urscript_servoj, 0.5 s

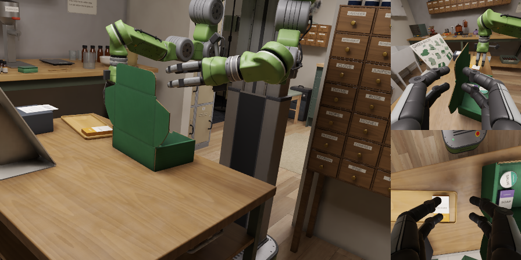R joints -2 -5 85 25 50 -134 -29, 543 -182 965, -1 1 -100, 17 99 0, 53, tips 19 -35 146, 18 34 146, -18 35 146, -18 -35 146. L joints 22 17 67 16 119 -124 45, 631 166 1138, 25 -93 -27, -97 -23 -10, 24, tips 18 20 147, 18 -20 147, -18 -20 147, -18 20 147. Torso joints 746. Base. Camera 1289 774 1277, -75 -60 -30, -64 76 9
servoj([-0.0299, -0.0801, 1.4825, 0.4367, 0.8703, -2.3338, -0.5035]) # right
rq_move(148) # right
set_thumb([0.019, -0.035, 0.146]) # right
set_index([0.018, 0.034, 0.146]) # right
set_middle([-0.018, 0.035, 0.146]) # right
set_ring([-0.018, -0.035, 0.146]) # right
servoj([0.3916, 0.2964, 1.1673, 0.2876, 2.0773, -2.1723, 0.7899]) # left
rq_move(207) # left
set_thumb([0.018, 0.020, 0.147]) # left
set_index([0.018, -0.020, 0.147]) # left
set_middle([-0.018, -0.020, 0.147]) # left
set_ring([-0.018, 0.020, 0.147]) # left
set_torso([0.746])
set_base([0.000, 0.000, 0.0000])

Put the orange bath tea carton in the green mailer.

servoj([0.0841, 0.1473, 1.2283, 0.3979, 0.7866, -2.2134, -0.6502]) # right
rq_move(121) # right
set_thumb([0.019, -0.041, 0.146]) # right
set_index([0.018, 0.041, 0.146]) # right
set_middle([-0.018, 0.042, 0.146]) # right
set_ring([-0.018, -0.042, 0.146]) # right
servoj([0.3925, 0.2933, 1.1709, 0.2887, 2.0789, -2.1740, 0.7917]) # left
rq_move(208) # left
set_index([0.018, -0.019, 0.147]) # left
set_base([0.000, 0.000, -0.0003])
